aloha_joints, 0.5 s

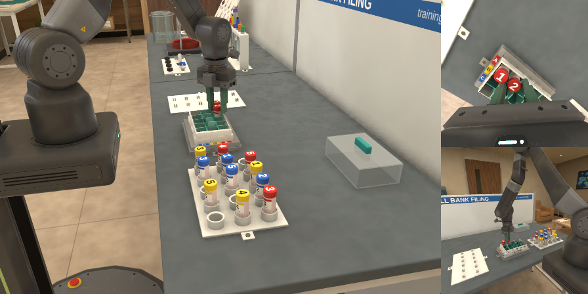R joints -33 47 101 0 32 -12, 458 184 81, 0 0 -100, 71 -70 0, 35. Torso joints 525. Base. Camera 288 -889 502, 14 88 -46, 98 -18 -3
[-0.582, 0.820, 1.755, 0.001, 0.562, -0.210, 0.32, 0.525, 0.000, 0.000, 0.000]

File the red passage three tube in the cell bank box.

[-0.560, 0.732, 1.764, -0.002, 0.641, -0.229, 0.32, 0.525, 0.000, 0.000, 0.000]
